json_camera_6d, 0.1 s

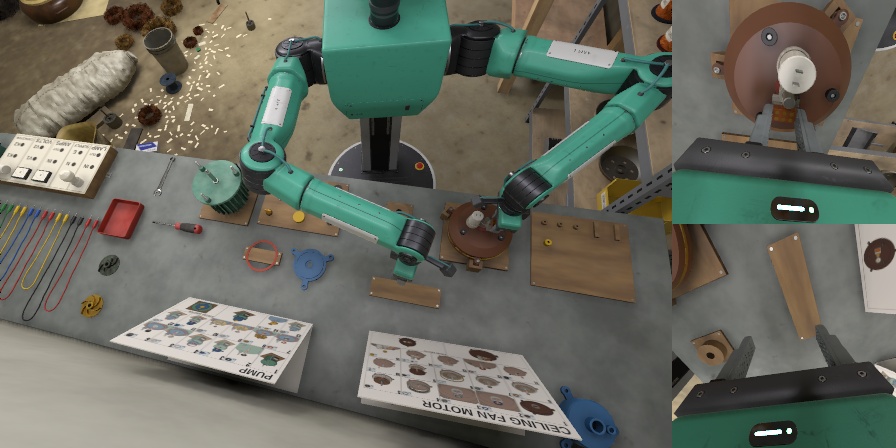R 189 114 884, 12 38 92, -38 87 -31, 80. L 455 -2 937, 12 38 92, 22 -91 34, 29. Base. Camera 1810, -12 -38 -92
{"right": {"position": [0.189, 0.114, 0.884], "rotation": [0.919, 0.309, -0.246, -0.376, 0.872, -0.312], "gripper": 0.080}, "left": {"position": [0.455, -0.002, 0.937], "rotation": [-0.968, -0.165, 0.189, 0.222, -0.912, 0.344], "gripper": 0.029}, "base": [0.000, 0.000, 0.000]}

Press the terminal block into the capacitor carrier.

{"right": {"position": [0.189, 0.115, 0.883], "rotation": [0.919, 0.308, -0.246, -0.376, 0.872, -0.312], "gripper": 0.080}, "left": {"position": [0.455, -0.001, 0.939], "rotation": [-0.968, -0.165, 0.187, 0.221, -0.913, 0.343], "gripper": 0.000}, "base": [0.000, 0.000, 0.000]}
